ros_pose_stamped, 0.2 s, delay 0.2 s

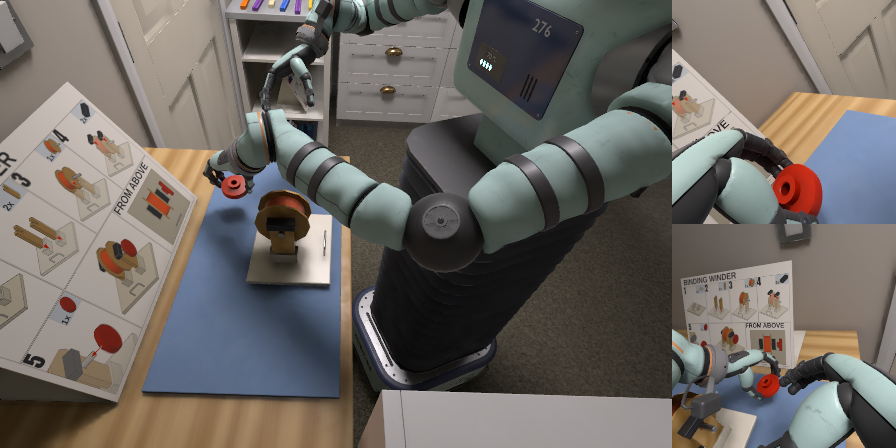R 392 -182 195, 16 78 -60, 89 -38 -27, 69, tips 13 -1 105, 20 80 106, 5 82 105. L 523 -138 71, -5 -18 -98, -79 60 -8, 44, tips 13 -10 105, 20 -67 105, 5 -67 105. Base. Camera 540 410 548, -26 -61 -75, -93 36 4
right_pose: {position: {x: 0.3919, y: -0.1824, z: 0.1950}, orientation: {x: -0.778, y: -0.443, z: -0.292, w: 0.337}}
right_gripper: {position: 0.0692}
right_thumb: {thumb_x: 0.0131, thumb_y: -0.0011, thumb_z: 0.1045}
right_index: {index_x: 0.0199, index_y: 0.0799, index_z: 0.1056}
right_middle: {middle_x: 0.0052, middle_y: 0.0816, middle_z: 0.1051}
left_pose: {position: {x: 0.5234, y: -0.1381, z: 0.0706}, orientation: {x: 0.440, y: -0.893, z: 0.073, w: 0.062}}
left_gripper: {position: 0.0442}
left_thumb: {thumb_x: 0.0134, thumb_y: -0.0099, thumb_z: 0.1045}
left_index: {index_x: 0.0200, index_y: -0.0666, index_z: 0.1052}
left_middle: {middle_x: 0.0053, middle_y: -0.0668, middle_z: 0.1051}
base: {forward: 0.0000, left: 0.0000, turn_left: 0.000}

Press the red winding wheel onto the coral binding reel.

right_pose: {position: {x: 0.3746, y: -0.1668, z: 0.1818}, orientation: {x: -0.723, y: -0.298, z: -0.327, w: 0.530}}
right_gripper: {position: 0.0665}
right_thumb: {thumb_x: 0.0131, thumb_y: -0.0001, thumb_z: 0.1045}
right_index: {index_x: 0.0200, index_y: 0.0788, index_z: 0.1056}
right_middle: {middle_x: 0.0053, middle_y: 0.0796, middle_z: 0.1051}
left_pose: {position: {x: 0.4458, y: -0.1071, z: 0.1379}, orientation: {x: 0.382, y: -0.860, z: 0.246, w: 0.233}}
left_gripper: {position: 0.0293}
left_thumb: {thumb_x: 0.0152, thumb_y: -0.0410, thumb_z: 0.0965}
left_index: {index_x: 0.0181, index_y: -0.0505, index_z: 0.1022}
left_middle: {middle_x: 0.0052, middle_y: -0.0510, middle_z: 0.1003}
